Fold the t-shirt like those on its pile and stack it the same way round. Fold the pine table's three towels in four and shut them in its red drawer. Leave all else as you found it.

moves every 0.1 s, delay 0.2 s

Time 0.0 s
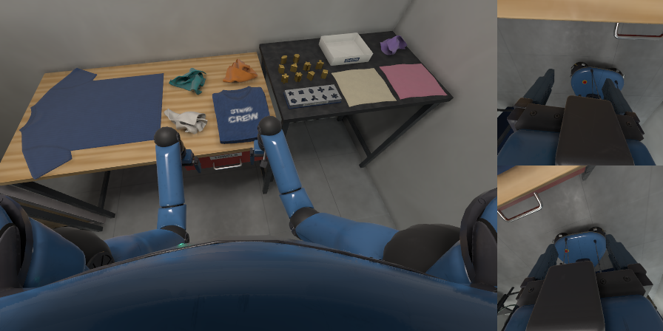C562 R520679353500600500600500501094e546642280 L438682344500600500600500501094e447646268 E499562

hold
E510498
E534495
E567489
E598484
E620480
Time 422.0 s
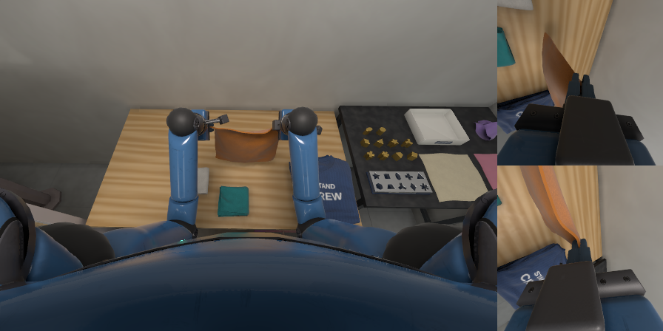C562 R532642368491582557501443582003e551644274 L467641367510581557501442582007e452644273 E500563

hold
hold
hold
hold
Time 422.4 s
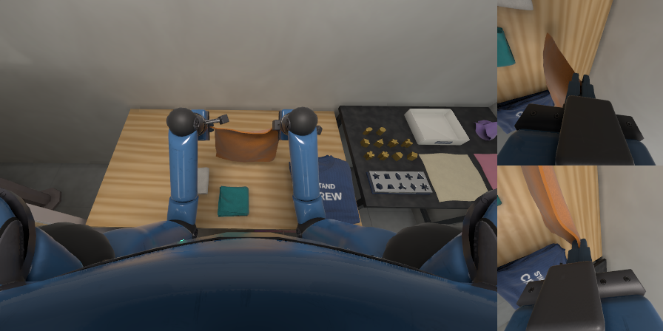C562 R532642368491582557501443582003e551644274 L467641367510581557501442582007e452644273 E500563

hold
hold
hold
hold
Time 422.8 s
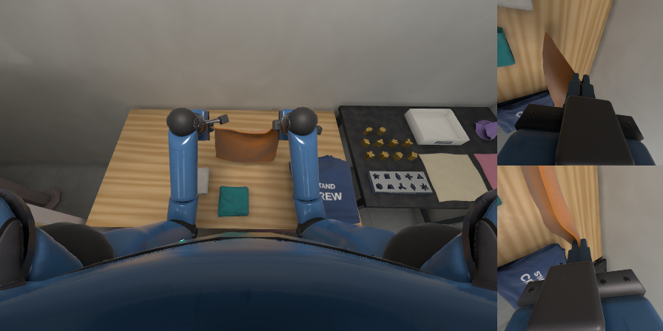C562 R532642368491582557501443582003e551644274 L467641367510581557501442582007e452644273 E500563

hold
hold
hold
hold
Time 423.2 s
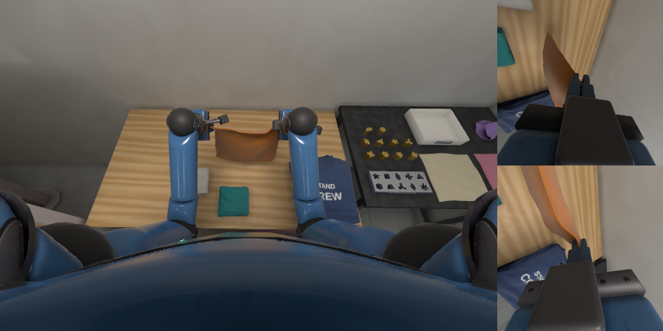C562 R532642368491582557501443582003e551644274 L467641367510581557501442582007e452644273 E500563

hold
hold
hold
hold
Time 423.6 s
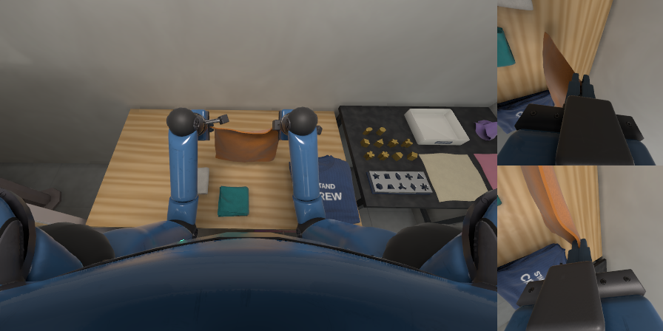C562 R532642368491582557501443582003e551644274 L467641367510581557501442582007e452644273 E500563

hold
hold
hold
hold
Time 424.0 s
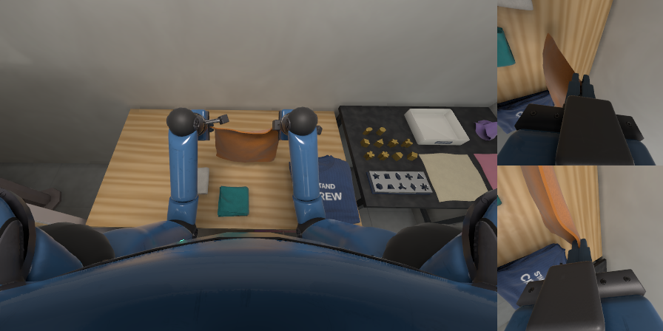C562 R532642368491582557501443582003e551644274 L467641367510581557501442582007e452644273 E500563

hold
hold
hold
hold
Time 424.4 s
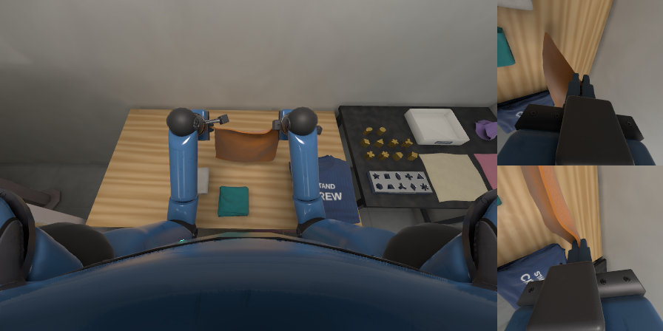C562 R532642368491582557501443582003e551644274 L467641367510581557501442582007e452644273 E500563

R500501497 L500501497
R500503493499500499500 L499504494499499500500
R500506490498500499500 L499506490498499500500
R500508487498500500500 L499508487497500499500
